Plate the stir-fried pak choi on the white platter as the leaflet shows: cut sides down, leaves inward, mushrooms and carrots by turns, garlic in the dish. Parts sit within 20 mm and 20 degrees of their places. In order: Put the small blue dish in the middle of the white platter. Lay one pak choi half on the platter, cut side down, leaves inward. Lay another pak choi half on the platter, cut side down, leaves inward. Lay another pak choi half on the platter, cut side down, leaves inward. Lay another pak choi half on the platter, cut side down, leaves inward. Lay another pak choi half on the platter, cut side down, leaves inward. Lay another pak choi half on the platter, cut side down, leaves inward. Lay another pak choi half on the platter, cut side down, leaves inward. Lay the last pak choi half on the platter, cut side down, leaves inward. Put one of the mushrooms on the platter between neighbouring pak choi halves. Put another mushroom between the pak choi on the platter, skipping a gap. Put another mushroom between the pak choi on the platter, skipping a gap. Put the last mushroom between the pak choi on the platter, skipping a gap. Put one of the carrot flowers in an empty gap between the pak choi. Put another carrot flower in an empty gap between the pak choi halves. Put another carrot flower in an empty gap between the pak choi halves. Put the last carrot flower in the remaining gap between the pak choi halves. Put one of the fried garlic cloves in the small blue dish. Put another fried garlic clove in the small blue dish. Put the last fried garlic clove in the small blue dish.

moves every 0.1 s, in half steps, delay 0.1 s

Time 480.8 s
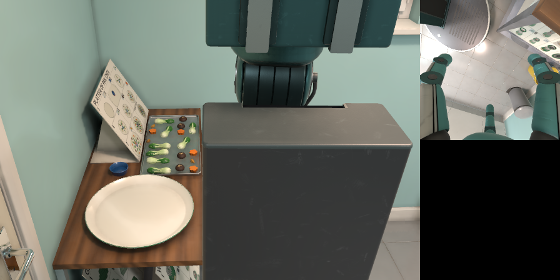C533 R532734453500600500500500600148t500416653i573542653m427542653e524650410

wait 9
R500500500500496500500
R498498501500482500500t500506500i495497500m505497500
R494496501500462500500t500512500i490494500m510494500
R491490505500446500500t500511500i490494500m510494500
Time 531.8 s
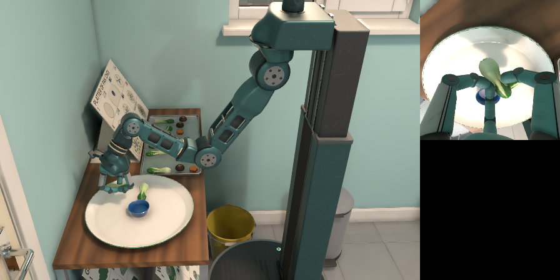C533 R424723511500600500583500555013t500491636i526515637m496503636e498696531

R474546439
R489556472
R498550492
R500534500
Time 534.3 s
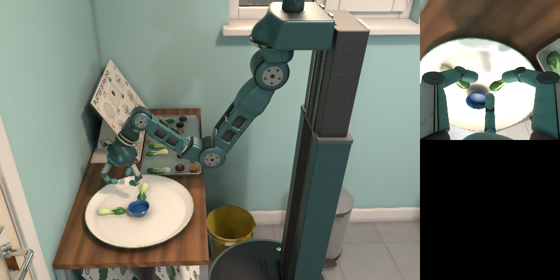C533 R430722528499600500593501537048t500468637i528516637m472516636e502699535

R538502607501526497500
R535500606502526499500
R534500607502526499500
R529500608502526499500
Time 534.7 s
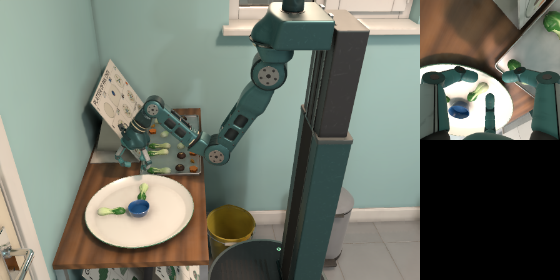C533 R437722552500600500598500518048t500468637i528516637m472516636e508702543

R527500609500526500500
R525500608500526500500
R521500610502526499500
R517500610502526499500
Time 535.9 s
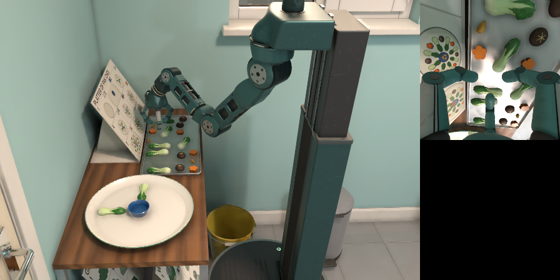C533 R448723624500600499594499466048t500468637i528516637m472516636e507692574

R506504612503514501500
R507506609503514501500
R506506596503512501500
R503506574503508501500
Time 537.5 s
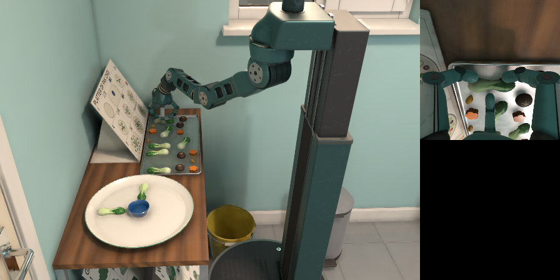C533 R449737655500600500589500455048t500468637i528516637m472516636e504674594

hold
R502506499
hold
Rt500504500i496498500m504498500
hold
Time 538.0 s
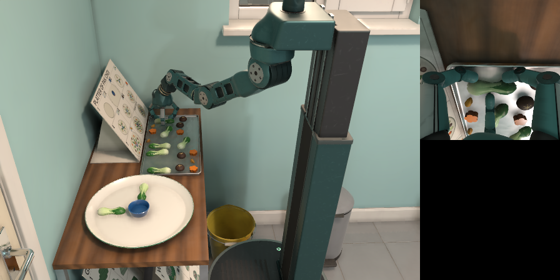C533 R449738655499600500589501455047t500468636i528516636m472516636e504674594

hold
Rt500505501i496498501m504498501
hold
Ri496498501m504498501
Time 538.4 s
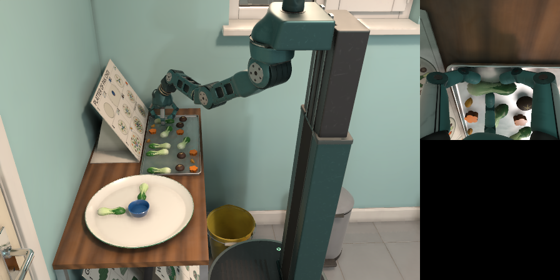C533 R449738655499600500589501455036t500474636i523513636m477513636e504674594

Rt500503500i496498500m499500500
Rt500503500i496497500
Rt500504500i495497500
hold
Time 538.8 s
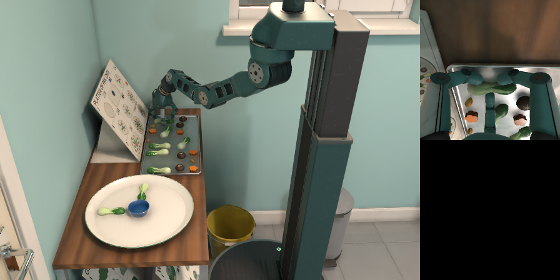C533 R449738655499600500589501455031t500477637i519511636m477514636e504674594

Rt500503500i496498500
Rt500503500i496498500
Rt500503500i496498500
Rt500504500i496498500
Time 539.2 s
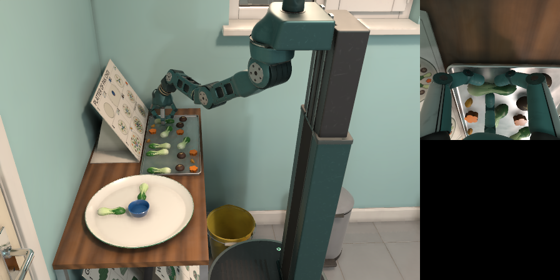C533 R449738655499600500589501455026t500480637i515508636m476514636e504674594

Ri496498500
Rt500504500i496498500
Ri496498500
Rt500504500i496498500
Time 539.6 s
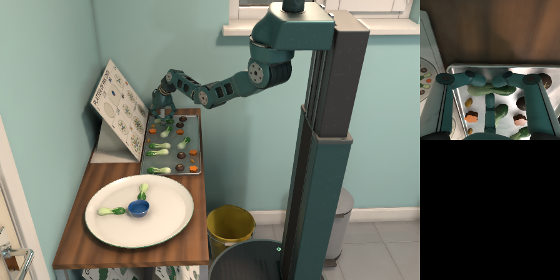C533 R449738655499600500589501455022t500484637i511506636m475514636e504674594

Rt500504500i496498500m500500501
Rt500504500i496497500
Rt500504500i496497500
Rt500505500m501500500
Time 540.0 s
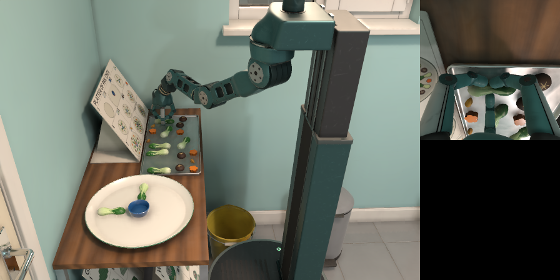C533 R449738655499600500589501455017t500487637i507504637m475515637e504674594

hold
Rt500505500i500500499
Rt500505499
Rt500505499
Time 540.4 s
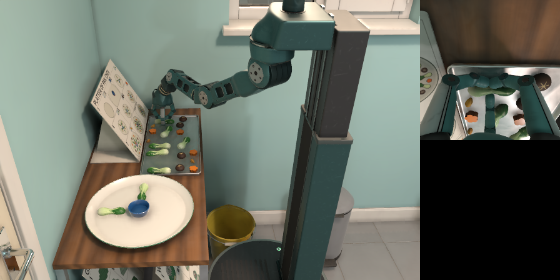C533 R449738655499600500589501455014t500491637i506503637m474515637e504674594

Rt500501498i496498498m503498498
Rt500503497i494496496m506496497
R501504497i493496496m507496497
R501494497t500504497
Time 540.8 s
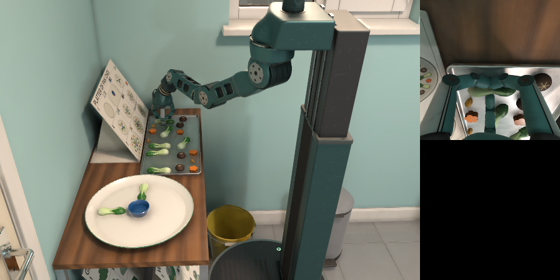C533 R449738655499600500589501455014t500491636i505503636m474515636e504674594

R501478497
R500458500
R500442500
R500432500
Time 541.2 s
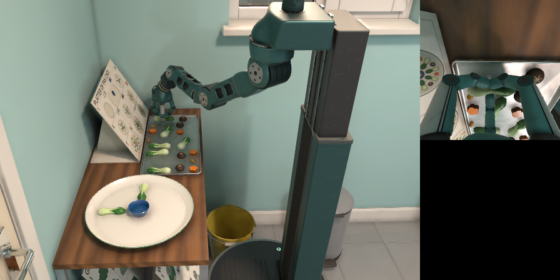C533 R449732655500600500589500455013t500491637i505503636m474515637e504675593

R500444500
R500472500
hold
hold
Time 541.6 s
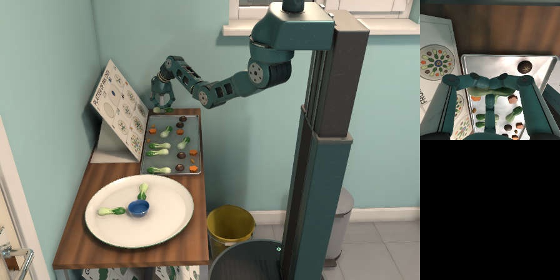C533 R449723655500600500589500455013t500491637i505503636m474515637e504674594

R498500469500494500500
R497498437500490500500
R495500411500486500500
R493500396500482500500
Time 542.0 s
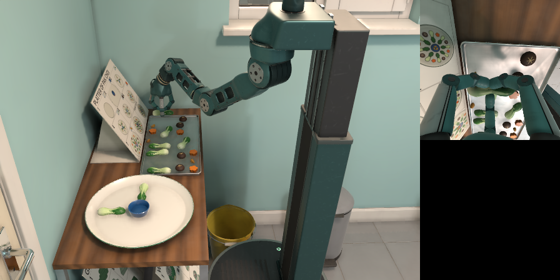C533 R449722646500600500591501459013t500491637i505503636m474515637e505679590

R495502390499480498500
R493500391499480498500
R493500391499478498500
R494500388497478499500
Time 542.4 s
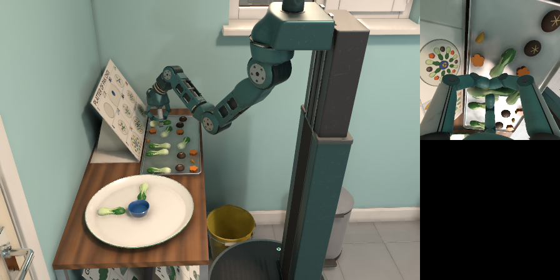C533 R448722623500600501596501473013t500491637i505503636m474515637e507691576

R494500388497476499500
R493500391499474498500
R493502391499474498500
R493502391498474501500
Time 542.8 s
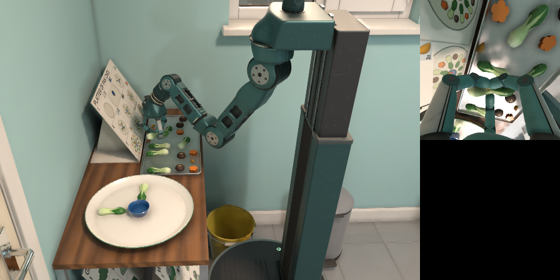C533 R447722599500600501600500491013t500491637i505503636m474515637e510698564

R493500391498472501500
R492500389497470499500
R493500391499468498500
R493500391499468498500
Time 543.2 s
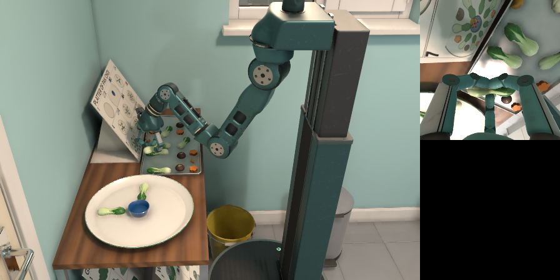C533 R446723575500600501599500513013t500491637i505503636m474515637e512702554

R493500391497468499500
R493500391498468501500
R495500390498466501500
R495500390498466501500
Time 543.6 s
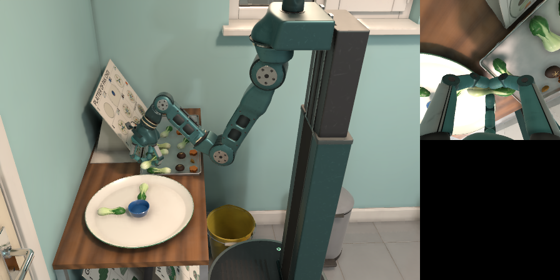C533 R444723551500600501593500537013t500491637i505503636m474515637e513704546

R493500391499466498500
R493500391499466498500
R493500391498466501500
R493500391498468501500
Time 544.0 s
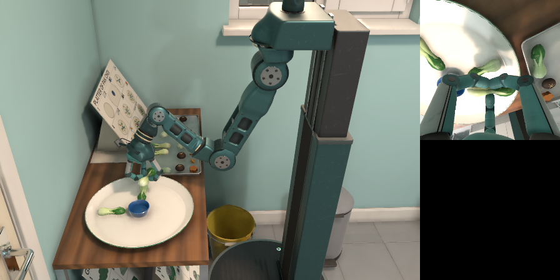C533 R443723527500600501581499559013t500491637i505503636m474515637e511703538

R493498391498468501500
R495498390497468499500
R493500391497470499500
R493502391498472501500
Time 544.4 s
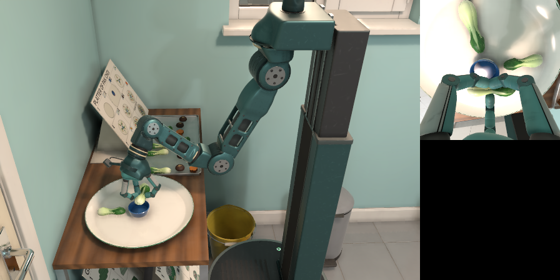C533 R442723504500600500564499577013t500491637i505503636m474515637e508702530

R495512395498474501500
R496528403498476501500
R496546436498484501500
R497556470498492501500
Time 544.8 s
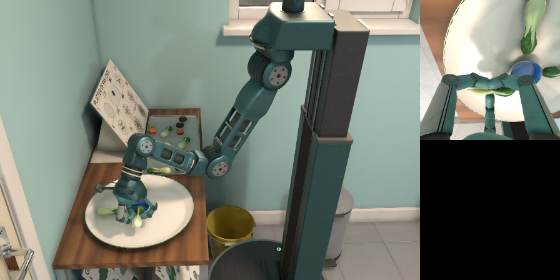C533 R441727482500600500548500587013t500491637i505503636m474515637e505698521

R501550493
R500534500
R501520502
R501510502i495497496
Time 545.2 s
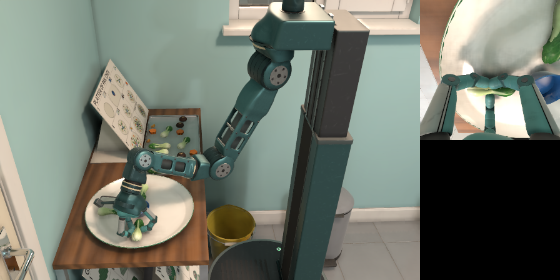C533 R441736480500600500547500588013t500491637i505503636m474515637e507699520

R500504500t500498499i501501498m505497498
Rt500487500i513507500m502499499
Rt500484500i518510500m501500500
Rt500482501i520512501m499500500
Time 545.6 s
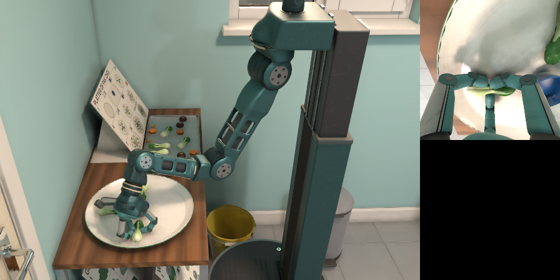C533 R441737480500600500547500588021t500484636i510506635m475514636e507700521

hold
Ri506504500
hold
hold
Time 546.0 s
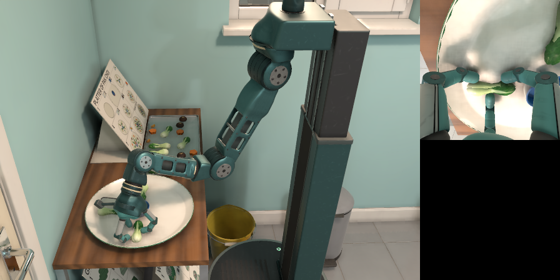C533 R441737480500600500547500588044t500470637i526515636m474515636e507700521

hold
R500496500
R500482500e500482500
R498466501e500464500
R498456501e500454500
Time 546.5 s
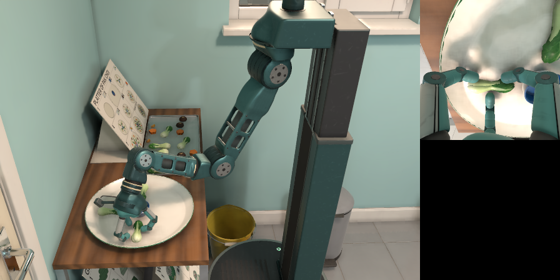C533 R441734480500600500547500588044t500470637i526515636m474515636e507699521

R500458500e500456500
R502466499e500464500
R500484500e500480500
hold
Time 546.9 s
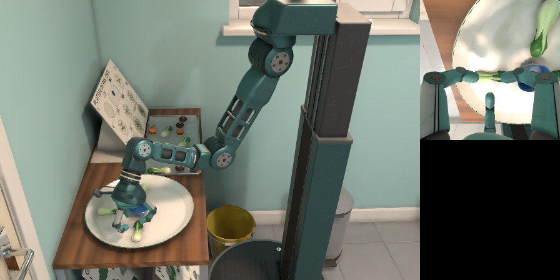C533 R441726480500600500547500588044t500470637i526515636m474515636e507689521

hold
hold
hold
R506492531500504500500t500498499i502501500m498501500
R512486565500510500500
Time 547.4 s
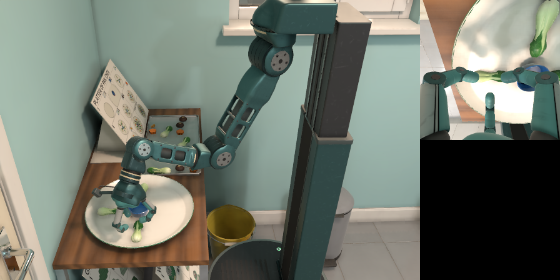C533 R441726480500600500547500588044t500470637i526515636m474515636e507689521

R515484591500516500500
R518486605502522499500
R519492614502524499500
R519496614502524499500
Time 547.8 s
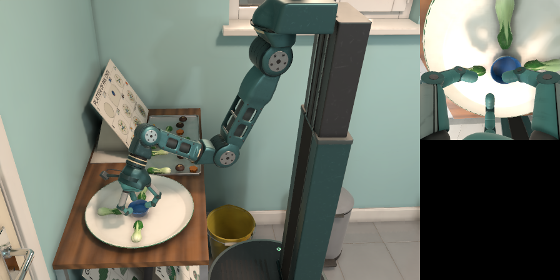C533 R444723498500600500557500582048t500468636i528516636m472516636e512692528

R519498614502526499500
R519500614502528499500
R518502612500530500500
R519502614502530499500
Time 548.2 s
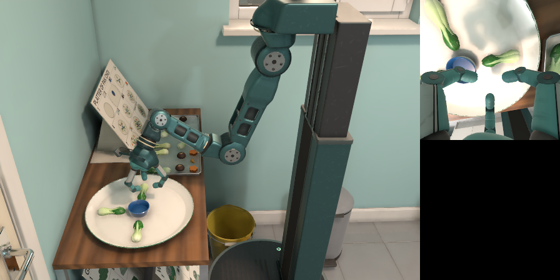C533 R448722522500600500572501570048t500468636i528516636m472516636e519695537

R519504614502530499500
R517506610502530499500
R516508597502528499500
R511510576502522499500
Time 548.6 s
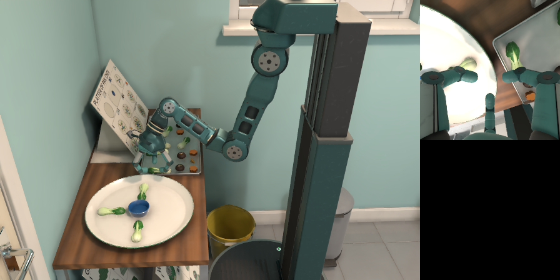C533 R452723547500600499586501552048t500468636i528516636m472516636e524696542

R506506543502512499500
R502502515
hold
hold
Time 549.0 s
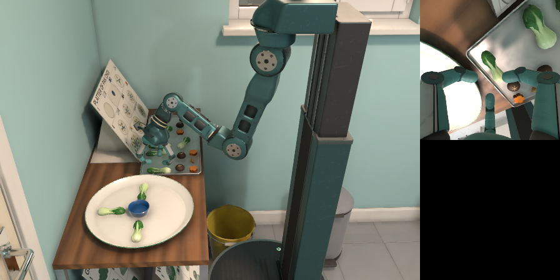C533 R453724557500600500590500543048t500468636i528516636m472516636e524696545

R501524506500502500500
R503546514
R503548510500502500500
R502538503
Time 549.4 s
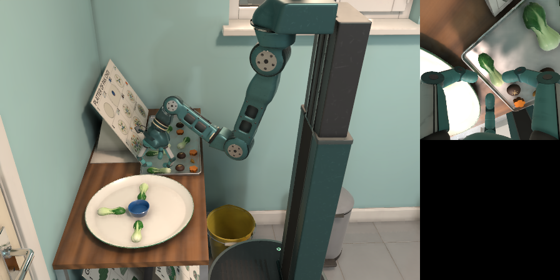C533 R454729559500600500591500542048t500468636i528516636m472516636e526697544

R500526500
R501514502
R500510509
R502512520
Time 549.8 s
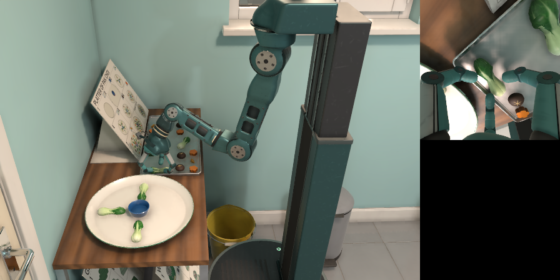C533 R454735559500600500591500541048t500468636i528516636m472516636e528697544

R502512524
R503510521
R501506513
R500504504t500500501
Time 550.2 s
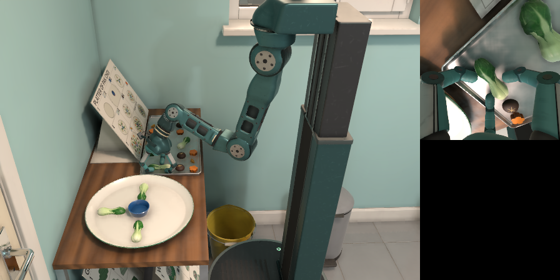C533 R454738564500600500591500541048t500468636i528516636m473516636e528697545

hold
Rt500503501i498499501m502499501
Rt500505501i496498501m504498501
Rt500504500
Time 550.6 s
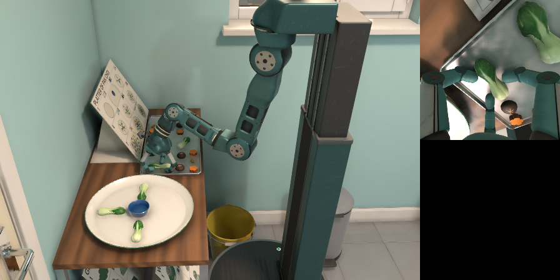C533 R454738564500600500591500541045t500469636i527516636m473515636e528697545

Rt500505500i496498500m504498500
Rt500504500i496498500m504498500
Ri496498500m504498500
Rt500503500i500500501m504498500
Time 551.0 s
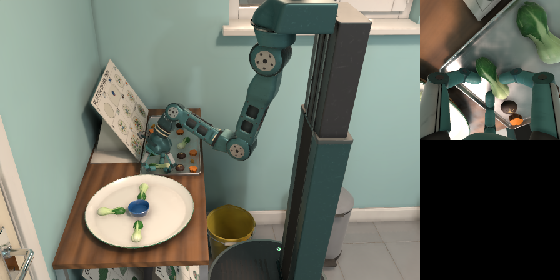C533 R454738564500600500591500541035t500475636i523513636m478513636e528697545

Rt500503500i501500500m504498500
Rt500503500m504498500
Rt500503500m504498500
Rt500503500m504498500
Rt500503500m504498500
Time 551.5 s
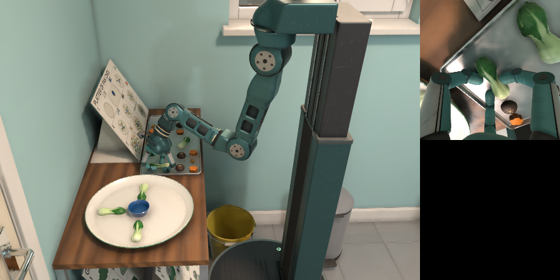C533 R454738564500600500591500541030t500478636i524514636m481511636e528697545

Rt500503500m504498500
Rt500503500m504498500
Rt500503500m504498500
Rt500503500m504498500
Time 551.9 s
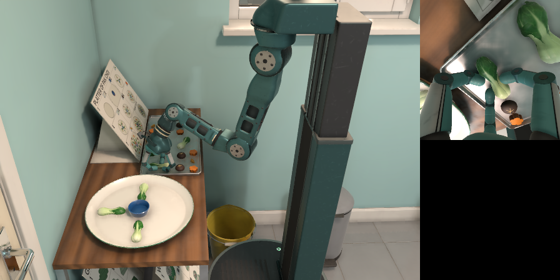C533 R454738564500600500591500541026t500482636i524514636m484509636e528697545

Rt500503500m504497500
Rt500503500m504497500
Rt500503500i499500500m505497500
Rt500503500
